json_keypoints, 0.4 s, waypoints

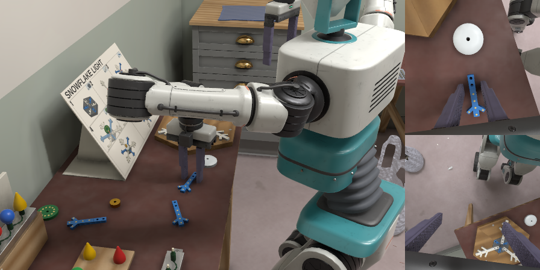R 317 -196 1072, 0 0 -100, 0 100 0, 128. L 343 197 814, 0 0 -100, -96 -27 0, 36. Base. Camera -301 938 1529, 55 -67 -51, -77 -63 0
{"right": {"points": [316.6, -196.4, 1192.2, 316.7, -270.1, 1072.1, 316.8, -122.1, 1072.4]}, "left": {"points": [343.6, 197.3, 934.4, 316.7, 189.8, 814.5, 370.2, 205.0, 814.4]}, "base": [0.0, 0.0, 0.000]}

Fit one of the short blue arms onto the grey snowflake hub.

{"left": {"points": [343.4, 197.2, 934.9, 333.8, 194.6, 814.9, 353.1, 200.1, 815.0]}}
